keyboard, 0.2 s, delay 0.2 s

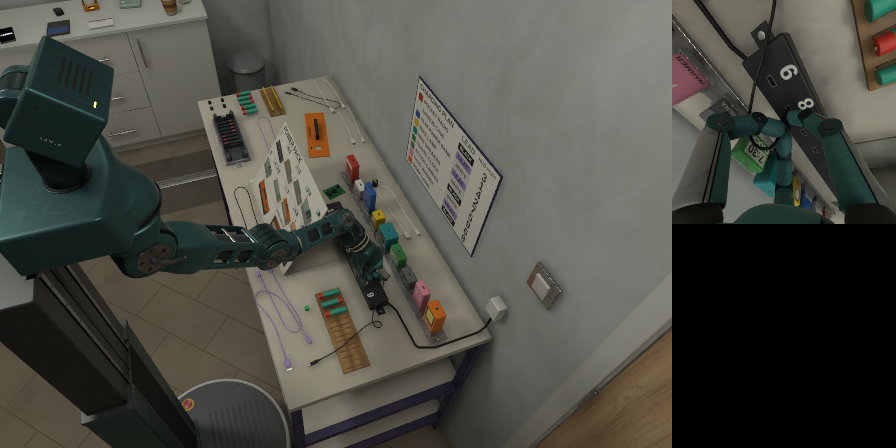R 128 1235 825, 22 97 8, -75 12 65, 4, tips 0 -9 135, 11 6 154, -8 5 134. Base. Camera 1298, 1 77 64, 100 -1 0

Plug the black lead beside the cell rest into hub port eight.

> a1 r11 x4 index 10 6 3
